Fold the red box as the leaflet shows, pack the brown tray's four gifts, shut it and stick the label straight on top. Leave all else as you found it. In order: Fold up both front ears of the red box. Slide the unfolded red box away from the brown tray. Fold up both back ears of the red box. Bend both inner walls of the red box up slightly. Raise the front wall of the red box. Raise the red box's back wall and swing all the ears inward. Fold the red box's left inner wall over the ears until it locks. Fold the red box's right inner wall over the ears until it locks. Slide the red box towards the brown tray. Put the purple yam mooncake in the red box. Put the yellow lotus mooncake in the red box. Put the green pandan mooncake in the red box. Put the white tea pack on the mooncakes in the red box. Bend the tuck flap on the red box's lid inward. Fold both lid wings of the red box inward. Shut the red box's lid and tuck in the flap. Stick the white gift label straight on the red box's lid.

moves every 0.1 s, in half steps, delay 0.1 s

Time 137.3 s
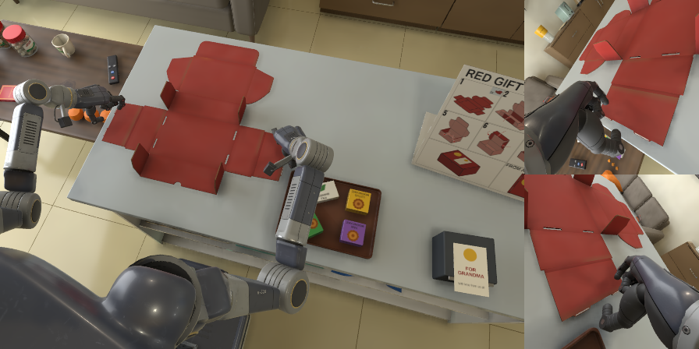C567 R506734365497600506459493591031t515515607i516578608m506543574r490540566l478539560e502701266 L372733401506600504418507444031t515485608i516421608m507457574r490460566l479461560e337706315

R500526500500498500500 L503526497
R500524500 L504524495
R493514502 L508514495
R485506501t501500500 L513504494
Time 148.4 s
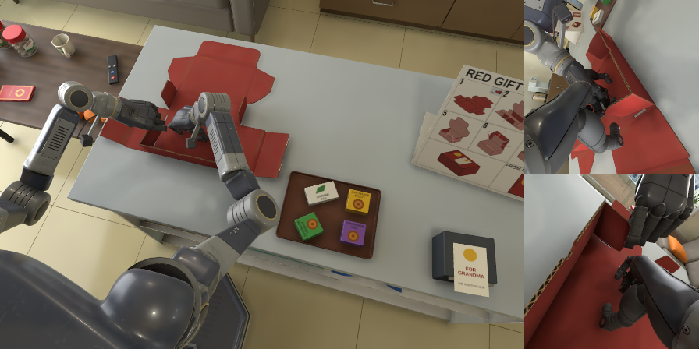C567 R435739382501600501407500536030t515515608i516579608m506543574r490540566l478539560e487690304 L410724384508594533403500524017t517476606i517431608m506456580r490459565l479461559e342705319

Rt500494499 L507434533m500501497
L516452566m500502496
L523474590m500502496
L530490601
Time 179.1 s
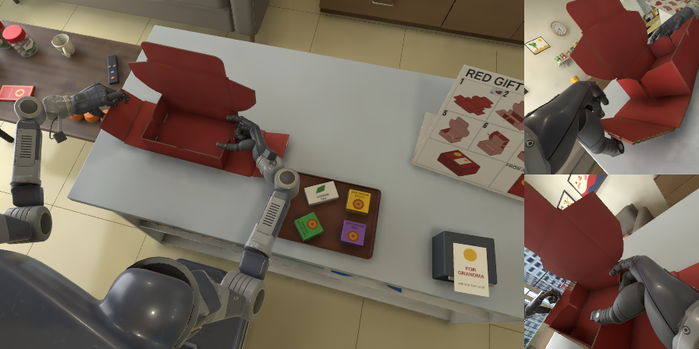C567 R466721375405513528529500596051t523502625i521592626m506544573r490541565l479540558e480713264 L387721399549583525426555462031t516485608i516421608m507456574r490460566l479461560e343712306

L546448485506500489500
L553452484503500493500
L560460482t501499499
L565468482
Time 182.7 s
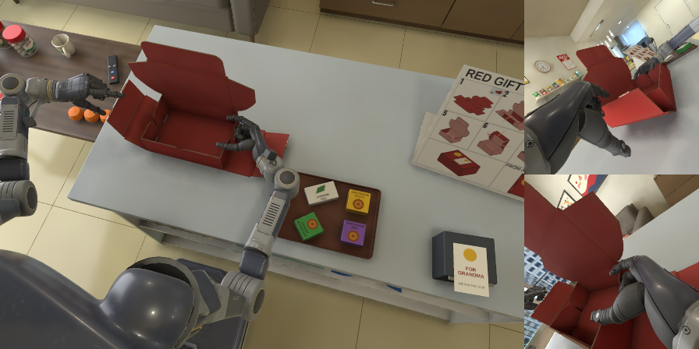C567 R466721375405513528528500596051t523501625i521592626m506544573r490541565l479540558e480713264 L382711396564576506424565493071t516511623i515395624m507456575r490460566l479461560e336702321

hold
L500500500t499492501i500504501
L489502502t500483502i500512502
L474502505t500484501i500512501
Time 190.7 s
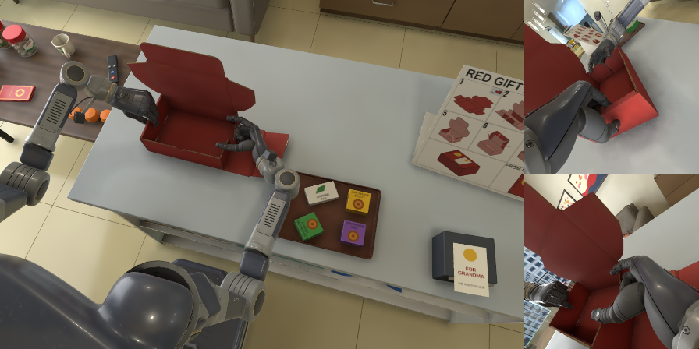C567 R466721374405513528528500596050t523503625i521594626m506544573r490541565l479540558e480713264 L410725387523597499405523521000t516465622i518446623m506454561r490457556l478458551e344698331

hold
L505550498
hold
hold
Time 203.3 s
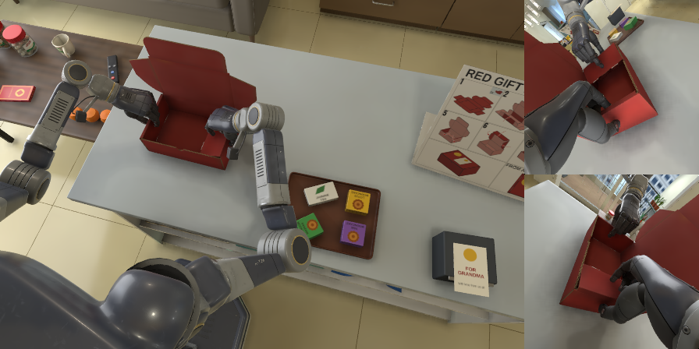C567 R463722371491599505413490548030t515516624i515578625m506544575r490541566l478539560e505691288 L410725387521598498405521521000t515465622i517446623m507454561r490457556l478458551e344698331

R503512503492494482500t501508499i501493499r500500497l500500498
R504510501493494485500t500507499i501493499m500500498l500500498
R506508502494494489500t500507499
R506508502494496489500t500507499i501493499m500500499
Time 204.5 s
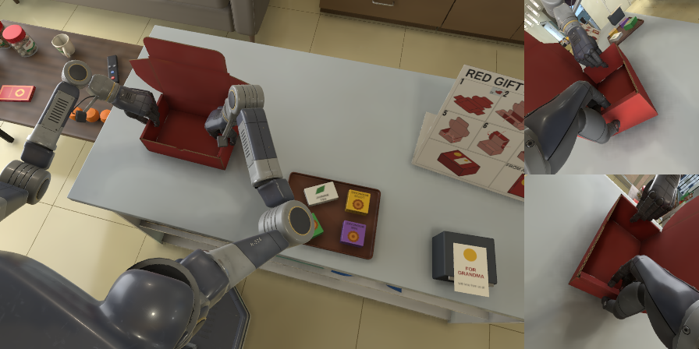C567 R466725371517598493409519537007t516531623i516564624m506544568r490541561l478540555e505682297 L410725387522598498405522521000t515465622i517446623m507454561r490457556l478458551e344698331

Rt500512497i502486496m500500499r500500499
R504504501499500497500t500513496i502484495m500501499l500500499
Rt500515495i502483494m500501499r499501499
Rt500516495i502481494m500500499r499501499l500501499
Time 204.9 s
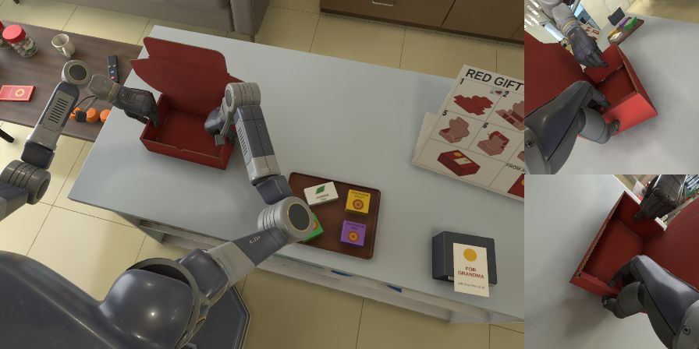C567 R466725371520598492409522536006t516533623i516563624m506544567r490541560l479540554e505681298 L410725387522598498405522521000t515465622i517446623m507454561r490457556l478458551e344698331

Rt500517495i502481493m500500499r500501499
Rt500518494i503479492m500500499r500500499
R506504502499500502500t501520493i504478491m500500499r500500499l500500499
R508500501503500514500t501521493i504477491m500500498r500500498
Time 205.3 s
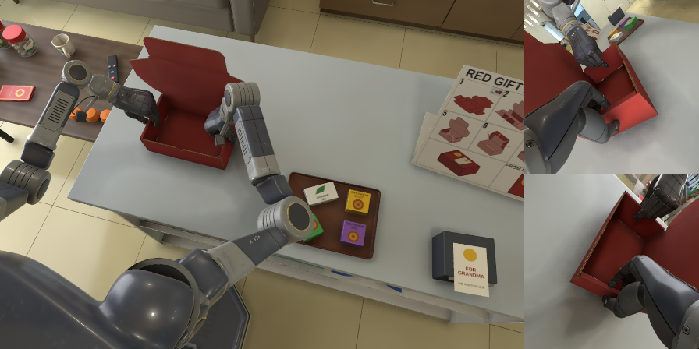C567 R466725371521598492409522536005t516533623i515563624m507544566r490542559l478541553e505681298 L410725387522598498405522521000t515465622i517446623m507454561r490457556l478458551e344698331

R510496497511500528500t501521492i504476490r500501498l500500498
R510496495513500533500m500501498
R510498497513500533500t501518493l500501499
R509500499513500533500t502517494i504477491
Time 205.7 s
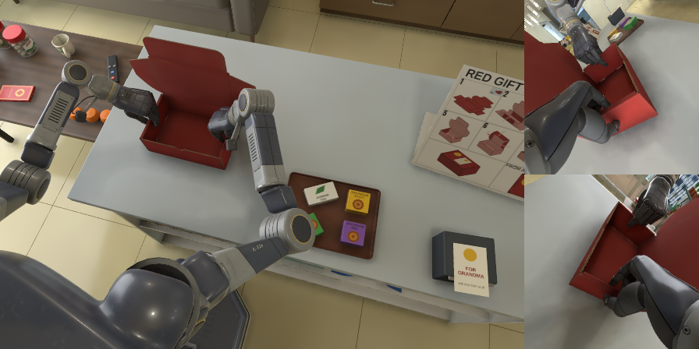C567 R466724370502600499407502537002t515536622i515563624m507545563r490543557l478541551e505688290 L410725387522598498405522521000t515465622i517446623m507454561r490457556l478458551e344698330

R506502500514500535500t502516494r500500499
R506504500514500535500
R506506500512500535500e490526475
R506508500512500535500
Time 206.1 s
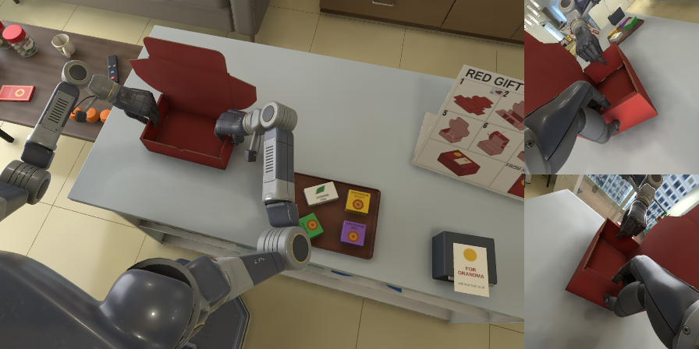C567 R467724370477597510410475535002t515536623i515561624m507545563r490543556l478542551e503694284 L410725387522598498405521521000t515465622i517446623m507454561r490457556l478458551e344698331

R504510500511500532500
R502520501507500520500
R499528502502500505500
R497536503497500497500
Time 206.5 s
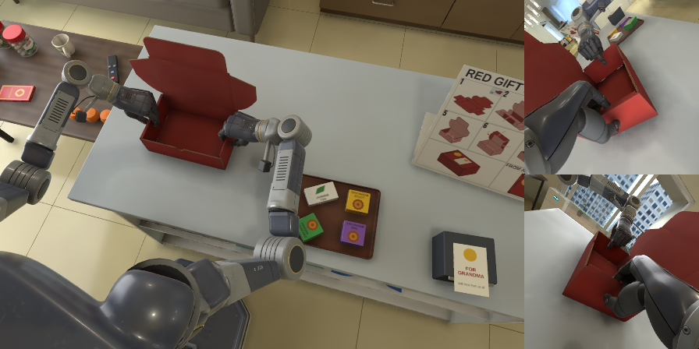C567 R467724370460590517416457533002t515536622i515561625m507546563r490543556l478542551e501697282 L410725387521598498405521521000t515465622i517446623m507454561r490457556l478458551e344698331

R497544503494500493500t502517494i503480492
R497548503491500490500
R496550505490500488500
R494552504489500485500
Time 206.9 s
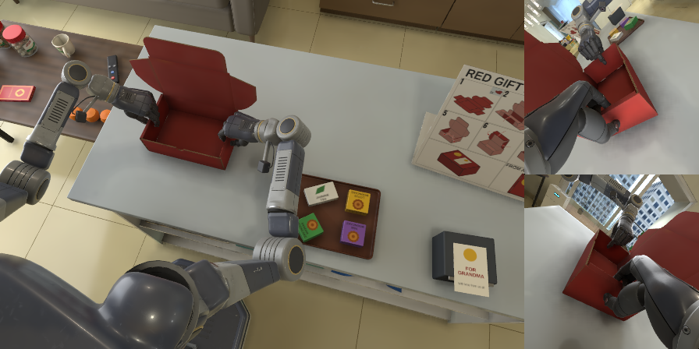C567 R467724370464592517414460533002t515537622i515561625m507547562r490543556l478542551e502696283 L410725387522598498404522520000t515465622i517446623m507453561r490457556l478458551e345698331

R494554504487502482500
R494554504484500481500
R494554504484500481500e502490511
R494552504487500489500i503486494
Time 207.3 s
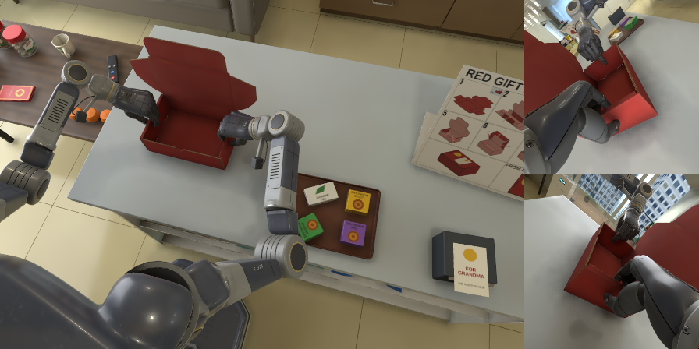C567 R467725370475596513410472535000t516537622i516556623m507547562r490543556l478542551e503694284 L410725387522598498404522520000t515465622i517446623m507453561r490457556l478458551e345698331

hold
R497548503492500499500
hold
hold
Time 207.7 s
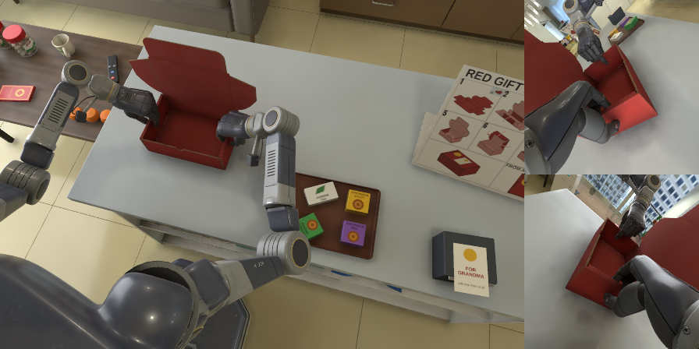C567 R467725370481597511409478535000t515537622i517556623m506547561r490543556l478542551e504693285 L410725387522598498404522520000t515465622i517446623m507453561r490457556l478458551e345697331

hold
hold
hold
hold
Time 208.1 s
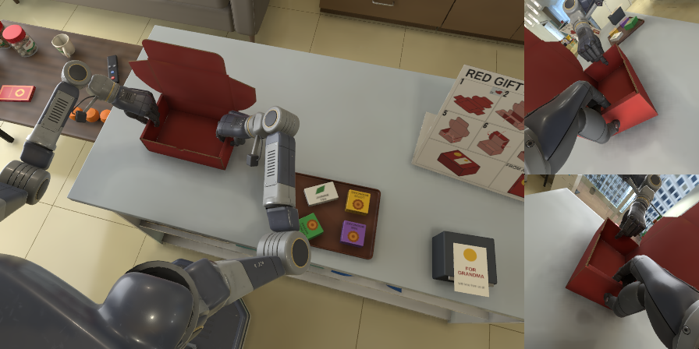C567 R467725370481597511409478535000t515537622i518556623m506547561r490543556l478542551e504693285 L410725387522598498404522520000t515465622i517446623m507453561r490457556l478458551e345697331

hold
hold
hold
hold
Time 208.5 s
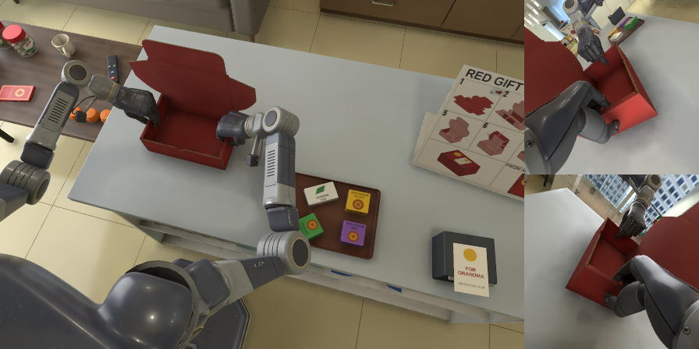C567 R467726370481597511409478535000t515537622i518556623m506547561r490543556l478542551e504693285 L410725387522598498404522520000t515465622i517446623m507453561r490457556l478458551e345697331

hold
hold
hold
hold
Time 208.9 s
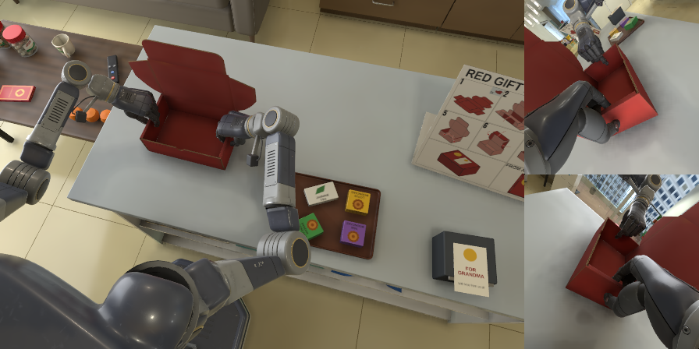C567 R467726370481597511409478535000t515537622i518556623m506547561r490543556l478542551e504693285 L410725387522598498404522520000t515465622i517446623m507453561r490457556l478458551e345697331

R497534503493500506500 L504526500494500498500
R499522502496500509500 L503518499494500493500
R499510502496500509500 L501510498495500492500
R496498500497498507500 L500502496495500492500
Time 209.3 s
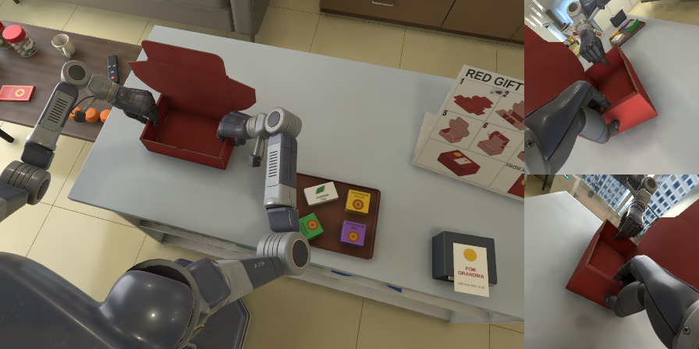C567 R467725370477597512410475535000t515538622i518556624m506546562r490543556l478542551e504694284 L410725387524597496405525520000t515465622i517446623m507454562r490457556l478458551e344698330

R493492491498496506500 L496494481496498494500
R487488482499496504500 L494490470499496497500
R487488482 L495490473
hold
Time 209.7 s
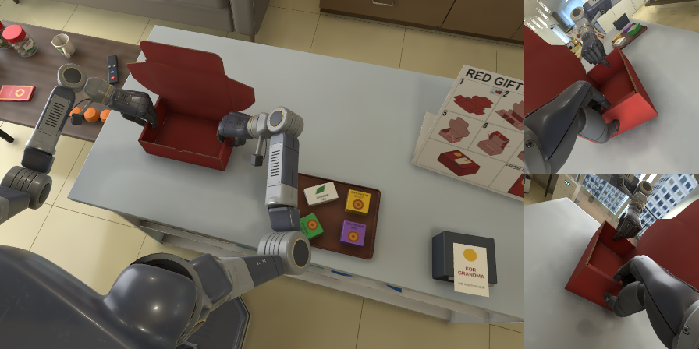C567 R466724368475596510410473534000t515538622i518557624m507545563r490543556l478542551e504694283 L408724384527596495405527517000t515464622i517445623m507455563r490457556l478458551e343701326

hold
hold
hold
B495494500
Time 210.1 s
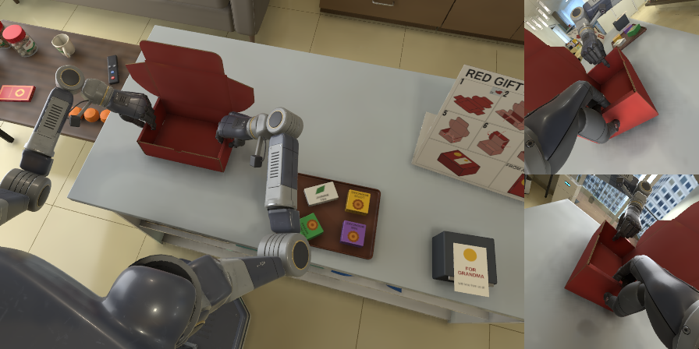C567 R466724368475596509410473534000t515538622i518557624m507545563r490543556l478542551e504694283 L408724384527596495405527517000t515464622i517445623m507455563r490457556l478458551e343701326

B486483500
B476471500
B470462500
B466457500
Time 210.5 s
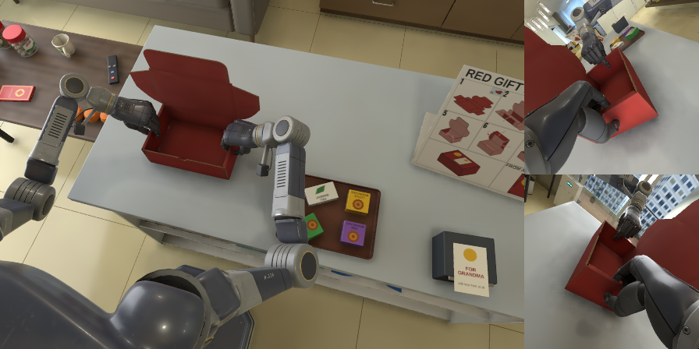C567 R474724357475596509410473534000t515538622i518557624m507545563r490543556l478542551e512694271 L416724372527596495405527517000t515464622i517445623m507455563r490457556l478458551e351701314

B465456500
R493502502 B467459500
B472466500
B480476500
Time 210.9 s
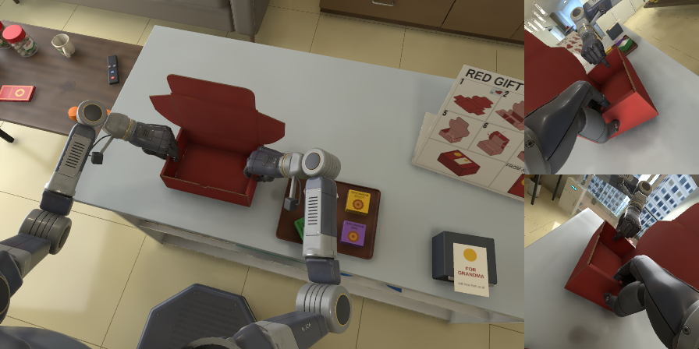C567 R489724337474596510410473534000t515538622i518557624m507545563r490543556l478542551e525694252 L430724353526596495405527517000t515464622i517445623m507455563r490457556l478458551e365701296

B490487500
hold
hold
hold
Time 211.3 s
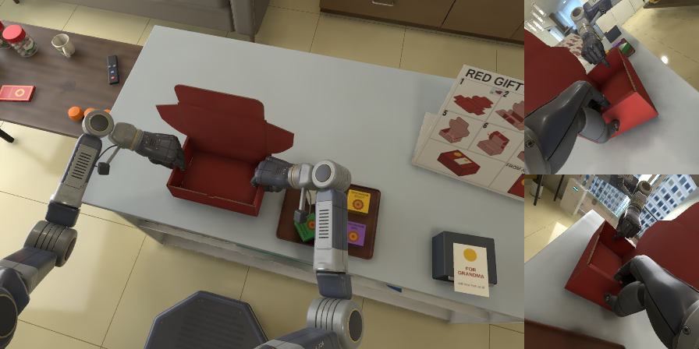C567 R490724335475596509410473534000t515538622i518557624m507545563r490543556l478542551e528694249 L432724351527596495405527517000t515464622i517445623m507455563r490457556l478458551e367701293

hold
hold
hold
hold
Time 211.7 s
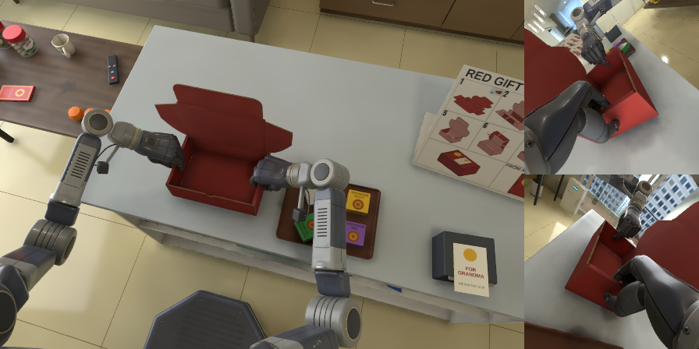C567 R491724334475596510410473534000t515538622i518557624m507545563r490543556l478542551e528694249 L432724350527596495405527517000t515464622i517445623m507455563r490457556l478458551e367701293

hold
hold
hold
R493502497 L504502495499500497500
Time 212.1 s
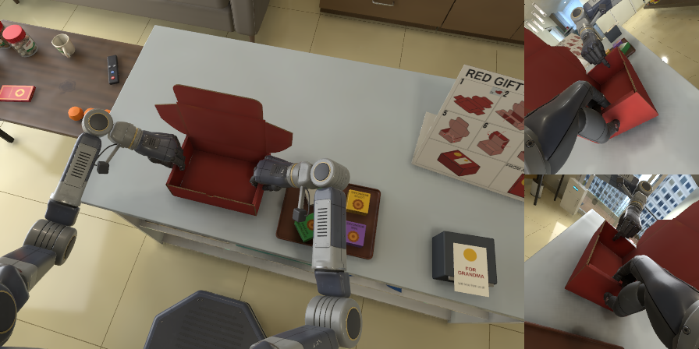C567 R490724335475596509410473534000t515538622i518557624m507545563r490543556l478542551e528694249 L432724350527596495405527517000t515464622i517445623m507455563r490457556l478458551e367701293

R489506496501498503500 L504508495
hold
hold
L506502496
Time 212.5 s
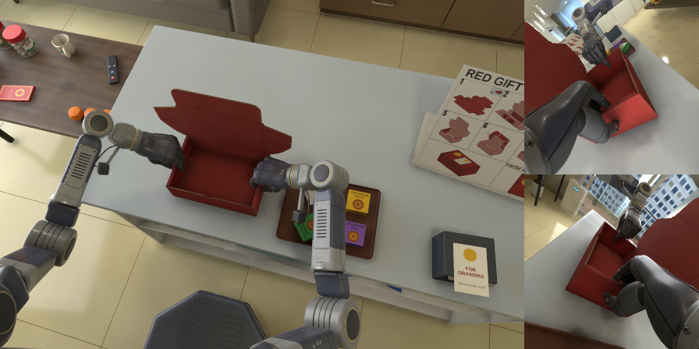C567 R490725334474596510410472533000t515538622i518557624m507545563r490543556l478542551e527695249 L432725350527596495405528517000t514465622i517445623m507455563r490457556l478458551e367701292

hold
Rt501512496i501488495 Lt502487496i502510496
R489498500501500503500t500504499i500496499 L508500495500500496500t501496499i501504499
R489498500502500505500t500499500i500501500 L508500495498500495500t500501500i500499500
R489498500502500505500t500499499i500503500 L508500495498500495500t500501500i499497500
R489500500500500504500t500499499i500504500 L508502495500500496500t500501500i499496500
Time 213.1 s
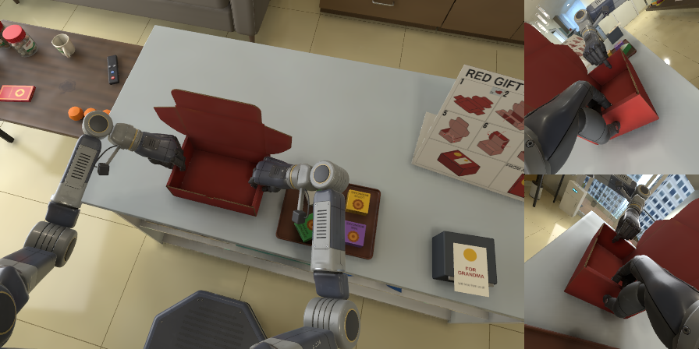C567 R489725334472595511410470533002t514533623i517557624m507545563r490543556l478542551e527695249 L433725350529595495406530516003t514468623i517445623m507455563r490457556l478458551e367702292

R491498501501502503500t501499499i500505500 L508500497t500502499i499495500
R494496500t501489501i499514501m500499505r500500503l501498502 L506498496499498497500t501511501i499485502m500500502r500502504l501502502
R498490495499506497500t501477502i499522502m500499506r500499504l500499503 L500490494499494502500t502522501i499477502m500501507r500501504l500501503
R501480492495512492500t501473501i499520502m500500506r500498507l501498505 L494480493501490509500t502525500i499479501m500501505r500502507l501502506
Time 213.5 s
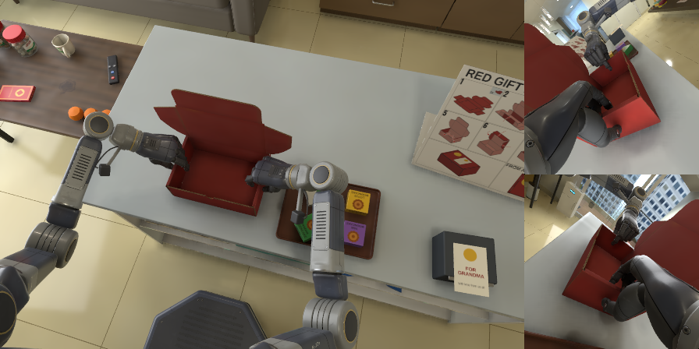C567 R488724335472595511411470535024t515520624i516573625m507544567r490542558l478541553e527696248 L434724350530595495406531514025t515482624i515428625m507456566r490459559l478460553e368703291

R504466489493518485500t500486500i499512500m500500506r500499504 L491466495502484516500t501512500i500487500m500500506
R502454488494522483500t500498500m500499505r500501503l500500502 L490456492504478519500t500501500m500500505r500500503l500500502
R501444487491526484500r500500502l500500502 L491448490501474520500r500500502l500500502
R499440487490530486500t500503500 L494442487499472519500m500501502r500500502
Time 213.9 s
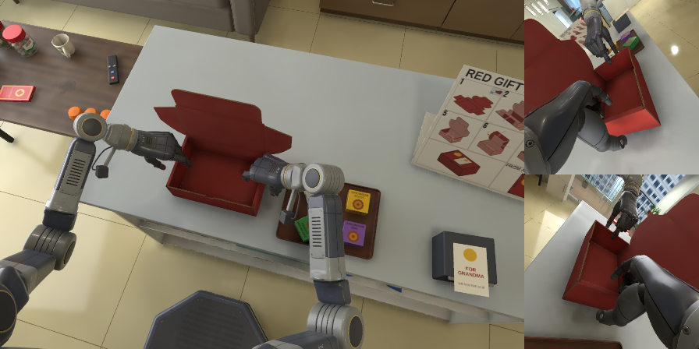C567 R490715332485598509416483551042t515507624i516585625m507543574r490542563l478540557e529695246 L431715348518598500402518500042t515493624i515415625m507456573r490459564l478461557e366703290

R499448485494532489500e519486496 L490444486499468513500r500500502
R502460484496534494500r500499501l501500502e513492488 L479452483500466506500m500500501l500500501
R512472481496534499500r500499501 L451462481499466502500r500500501
R523480479496534499500r500499501 L426468480500468500500
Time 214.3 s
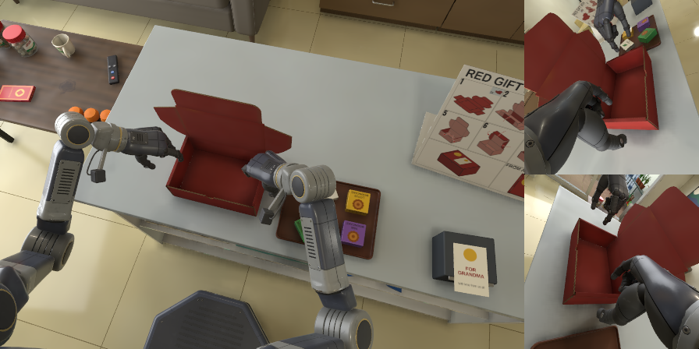C567 R491706330492599508428489569040t515508624i516585625m507543574r490540565l479539559e532693244 L427706346511599503403512478041t515492624i515415625m507457574r490459566l478461559e365703289

R535486477496534499500r500500501 L408476482501472498500
R543488478498534499500 L401482484501478498500
R552490477498536499500 L399488485501482498500l501500500
R556492476499534497500 L401492486501484498500
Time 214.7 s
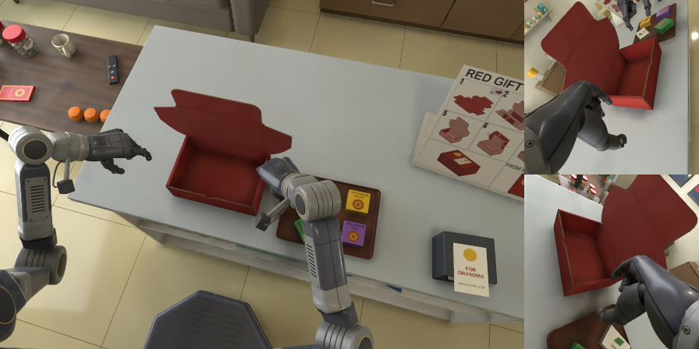C567 R501703324495600507452491587040t515509624i516585625m507543574r490540566l479539560e532696236 L405701342512599506410514458042t515492624i515415625m507456574r490460566l478461559e360707279

R550496481499528497500 L417496488499486497500
R538498485499520497500 L439498492499492497500e482502485
R521498491499512497500 L467500496500496500500
R506500496500504500500 L488500498
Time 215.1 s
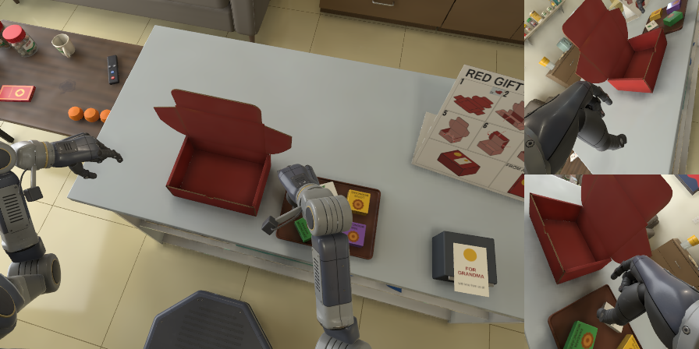C567 R509703321498600507466492594040t515509624i516585625m507543574r490540566l479539560e531697232 L391700341513599507414515451042t515492624i515415625m507456574r490460566l479461559e358708275

hold
hold
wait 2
R499496497
R498496495 L499498497
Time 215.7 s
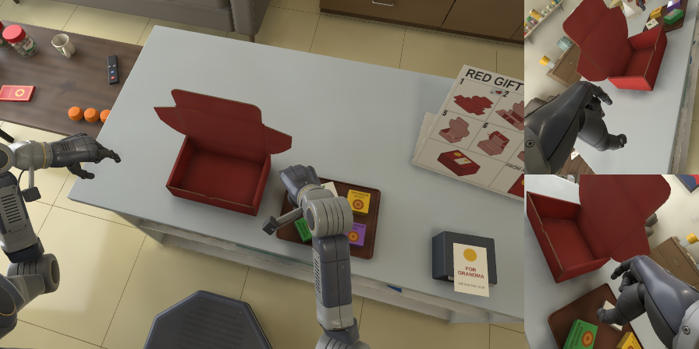C567 R509703321497600507466492594040t515509624i516585625m507543574r490540566l479539560e531698232 L391700341513599507414515451042t515492624i515415625m507456574r490460566l479461559e357708275

R498496495
R500498496
L499500497
hold
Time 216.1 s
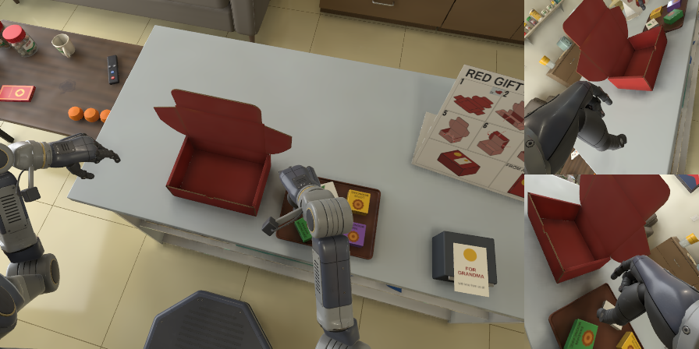C567 R509702321497600507466492594040t515509624i516585625m507543574r490540566l479539560e531698231 L391700341513599507414515451042t515492624i515415625m507456574r490460566l479461559e357708275

hold
Rt500497501i500504501m499500505r500500501
Rt500491501i502510501m499505522r499499514l501498505
Rt500485500i504513500m498527543r498511539l501499525
Rt500484498i505515498m498552543r495545552l497523545
Rt500489498m498550525r498561537l490557538
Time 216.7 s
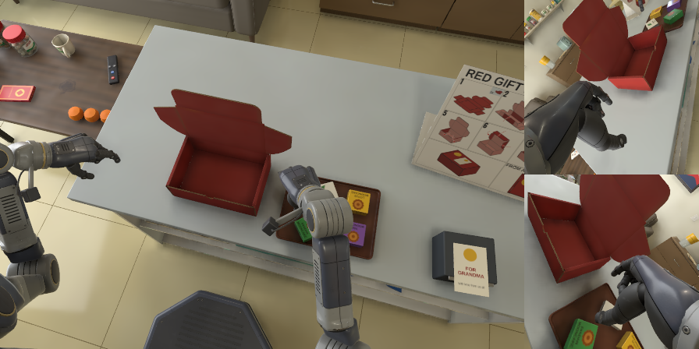C567 R509702321497600507466492594067t515496625i518598626m504559611r489544597l480536579e531698231 L391700341513599507414515451042t515492624i515415625m507456574r490460566l479461559e358708275

Rm501535506l492558516
Rm500516500r501525500l496538495
Rr501511498l501515494
R503500497500502500500t500504501i500493501m500496499r500498499l501495502
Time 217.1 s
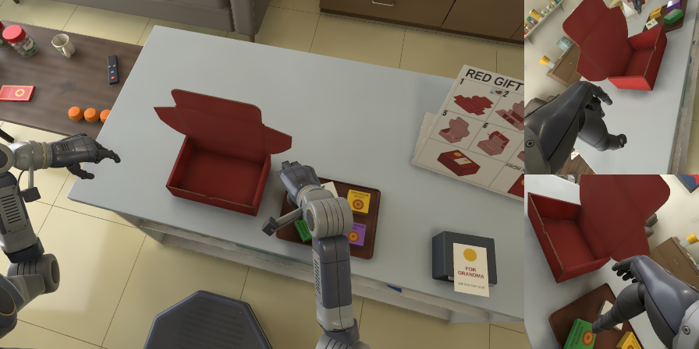C567 R509702321497600507466492594096t515488623i521605624m504604626r487601623l471597606e531698231 L391700341513599507414515451042t515492624i515415625m507456574r490460566l479461559e358708275

R525502490498510499500t500511501i500485501m500489499r500490499l501495503e506496489
R549504482496520499500t500514501m500488500r500488500l500493503e506498479
R569504471496528499500t500506500i500495500m500494500r500495500e501502470
R578504463496534500500t500505500i500499500m500495500r500496500
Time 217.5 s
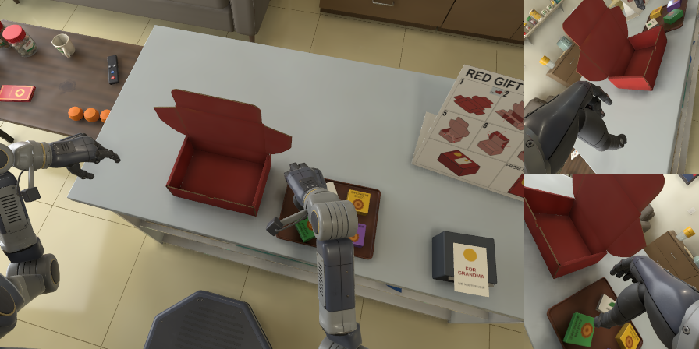C567 R514703319498600506473494596079t515499624i521592625m504595625r488595621l472595607e532697229 L391700341513599507414515451042t515492624i515415625m507456574r490460566l479461559e358708275

R584504459496536500500t500505500i500497500m500498500
R584508459496536500500t500502500i500499500m500498500
R585512462496536499500
R583520463494536498500e492506471
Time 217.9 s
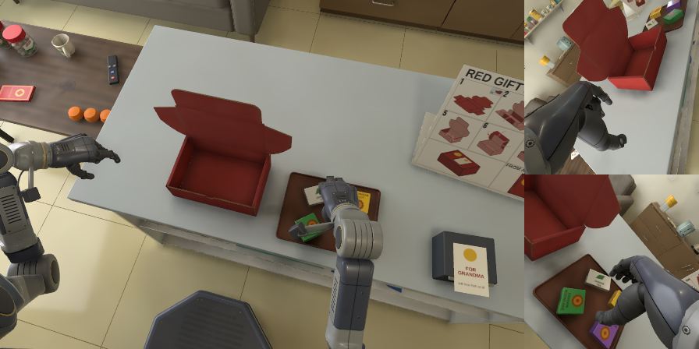C567 R532704311499600503499497600071t515504624i521589625m504591625r488591621l472593608e530699221 L391700341513599507414515451042t515492624i515415625m507456574r490460566l479461559e358708274

R570542467496532499500e481514471
R556562472496524499500
R530566484498514499500
R508556495
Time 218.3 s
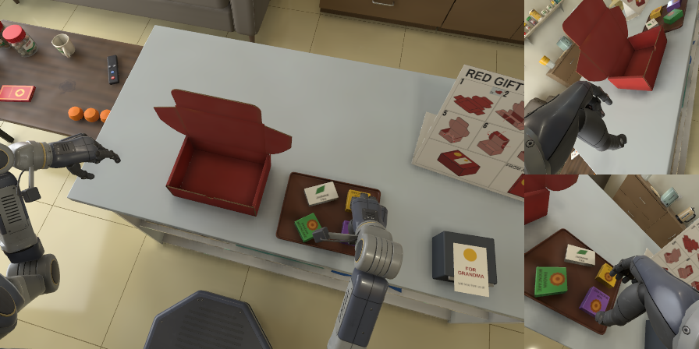C567 R548713304500600500523500597072t515503624i521590625m504591625r488591621l472593608e525703215 L391700341513599507414515451042t515492624i515415625m507456574r490460566l479461559e357708275

R498532499
R499510497
hold
hold
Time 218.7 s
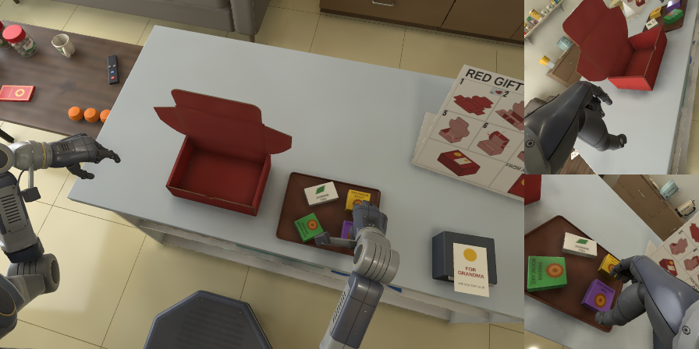C567 R549721303500600500525500597072t515503624i521590625m504591625r488591621l472593608e520706214 L391700341513599507414515451042t515492624i515415625m507456574r490460566l479461559e357708275

R498518499
R498536499
R499544497
R501542498
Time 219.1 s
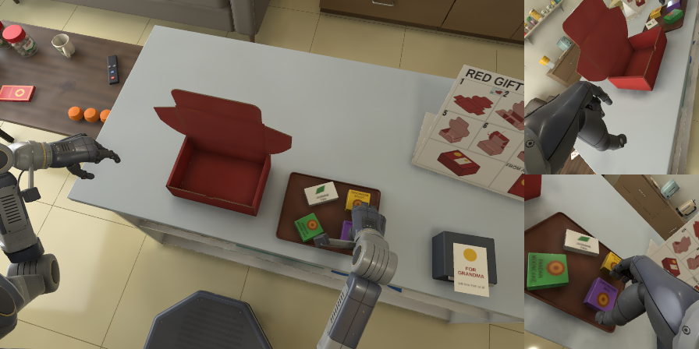C567 R549726303500600500525500597072t515503624i521590625m504591625r488591621l472593608e516708214 L391700341513599507414515451042t515492624i515415625m507456574r490460566l479461559e357708275

R501526498500500500500
hold
hold
hold
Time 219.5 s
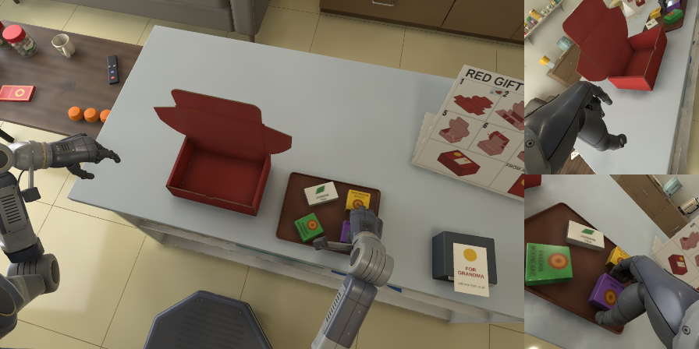C567 R549731303500600500525500597072t515503624i521590625m504591625r488591621l472593608e514709213 L391700341513599507414515451042t515492624i515415625m507456574r490460566l479461559e357708275

Rt500508500i500492500m500491500r500491500l501490502
Rt500503500i500498500m500499500r500494500l501494502
Rt500510500i500495500m500498500r500495500l500495501
Rt500504500i500495500m500495500r500495500l500496500
Rt500504500i500495500m500495500
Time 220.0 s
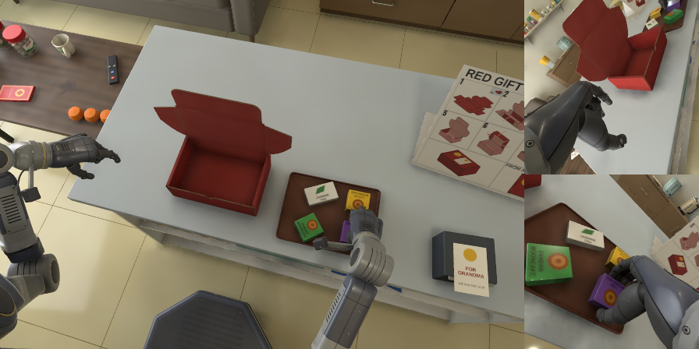C567 R549731303500600500525500597059t515511625i521585625m504587625r488584621l473585610e514709213 L391700341513599507414515451042t515492624i515415625m507456574r490460566l479461559e357708275

Rt500499500i501500500m500495500
Rt500505500i500498500m500499500r500499500l500497500
Rt500514499i500494500m500498500r500499500
Rt501522497i499489499m500496499r500498500
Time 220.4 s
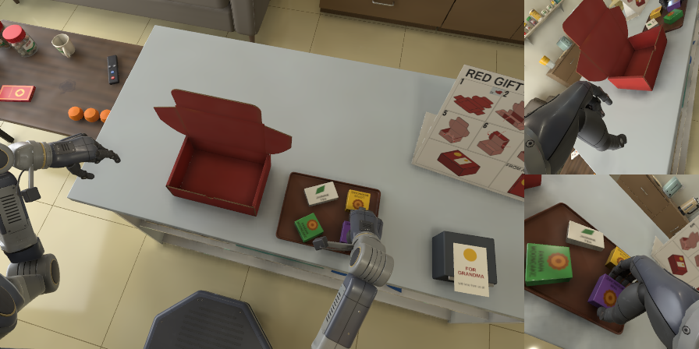C567 R549731303500600500525500597054t516512625i521582626m504582625r487581622l473580609e514709213 L391700341513599507414515451042t515492624i515415625m507456574r490460566l479461559e357708275

Rt501521497r500497500
Ri500488499m500493499l500498500
Rt500517497m500494499
R498486499t499515498i500490499
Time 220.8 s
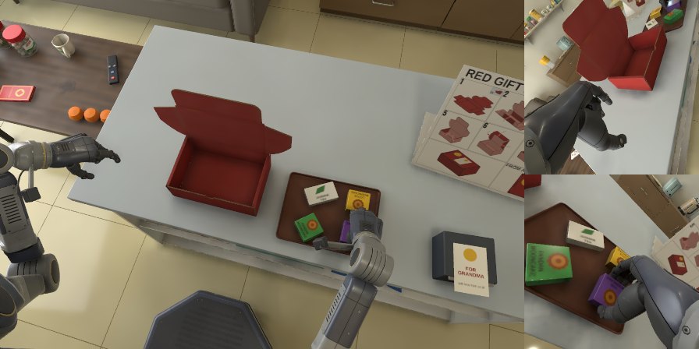C567 R549731303500600500525500597052t516514625i521582626m504582625r487581622l473579609e514709213 L391700341513599507414515451042t515492624i515415625m507456574r490460566l479461559e357708275

R499460497t499514498i500491499m500496499
R496436500t499513498i500492499r500498500e543478506
R485420505t499512499e551470511
R464424516t500512499i500494500m501497500e545474522
